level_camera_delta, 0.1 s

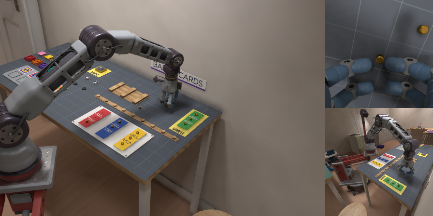R 78 844 1219, 1 100 0, 36 0 93, 16, tips 18 -16 131, 18 16 131, -18 16 131, -18 -16 131. Base. Camera 1657, 3 58 81, 100 -5 0

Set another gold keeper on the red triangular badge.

R500502500500500500499t500500500i500499500m500500500r500500500 B500500500
